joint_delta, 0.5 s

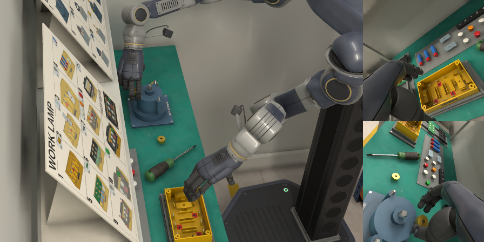R joints 56 64 -82 79 93 -69 -55, 516 -212 883, 0 0 -100, 34 94 0, 30, tips 16 24 125, 23 69 125, 6 69 125, -10 39 65, -21 39 59. L joints -49 39 77 125 -18 -100 -44, 425 247 939, 0 0 -100, -100 0 0, 96, tips 15 12 123, 21 -106 124, 4 -106 125, -13 -107 122, -28 -104 102. Torso joints 582. Base. Camera 794 1168 2146, -21 -68 -70, -96 27 3

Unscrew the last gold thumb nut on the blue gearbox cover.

R453509520440509498484489t498502499i500499500m500500500r500500501l500500500 L501500500499500500499500 B500500500
